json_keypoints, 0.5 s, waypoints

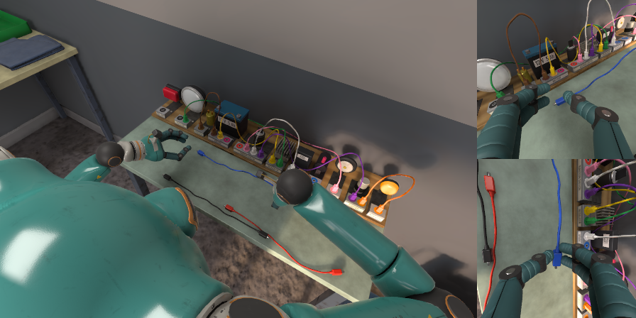R 431 -155 108, 48 17 -86, 87 1 49, 7, tips 0 -12 144, 12 12 146, -12 13 147. L 438 202 98, 85 -38 -36, -48 -83 -27, 19, tips 0 19 146, 12 -18 147, -12 -18 147. Base. Camera 12 -221 729, 57 29 -77, 50 -86 5
{"right": {"points": [373.9, -175.7, 211.1, 419.5, -155.5, 101.1, 443.2, -155.4, 114.3], "thumb": [0.0, -11.7, 144.3], "index": [11.5, 11.9, 145.6], "middle": [-11.5, 13.2, 146.8]}, "left": {"points": [335.9, 248.0, 141.8, 428.4, 185.9, 93.0, 447.6, 218.8, 103.5], "thumb": [0.0, 18.7, 145.7], "index": [11.5, -17.7, 146.9], "middle": [-11.5, -17.9, 146.9]}, "base": [0.0, 0.0, 0.000]}

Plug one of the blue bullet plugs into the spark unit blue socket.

{"right": {"points": [320.0, -226.9, 184.5, 399.3, -183.3, 105.0, 413.1, -192.3, 116.3], "thumb": [0.0, -3.3, 141.0], "index": [11.5, 5.9, 143.6], "middle": [-11.5, 4.1, 143.6]}, "left": {"points": [325.0, 239.3, 192.1, 383.0, 199.4, 92.9, 412.0, 221.2, 109.1], "thumb": [0.0, 19.1, 146.1], "index": [11.5, -17.9, 146.8], "middle": [-11.5, -18.1, 146.9]}, "base": [0.2, 0.0, 0.000]}
